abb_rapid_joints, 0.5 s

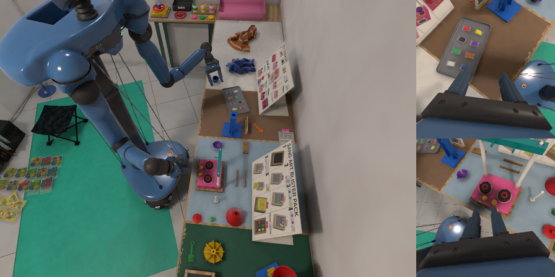R joints 21 -2 121 40 -102 122, 475 -207 152, 40 51 -76, 78 -62 0, 26. L joints 56 7 107 39 -112 91, 400 459 114, 45 -38 -81, -73 -68 -9, 64. Torso joints 694. Base. Camera 779 -629 1191, -21 50 -84, 94 35 -3
T_ROB_R: MoveAbsJ [20.8,-1.6,121.2,39.8,-101.6,122.3], vmax, fine, tool0;
T_ROB_R: g_MoveTo 26.0;
T_ROB_L: MoveAbsJ [56.2,6.7,107.4,39.2,-112.3,91.0], vmax, fine, tool0;
T_ROB_L: g_MoveTo 63.9;
Set_torso [694.3];
Set_base [0.0,0.0,0.0];

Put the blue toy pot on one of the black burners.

T_ROB_L: MoveAbsJ [67.5,17.7,85.5,37.1,-112.2,78.8], vmax, fine, tool0;
Set_base [0.1,-0.1,0.0];
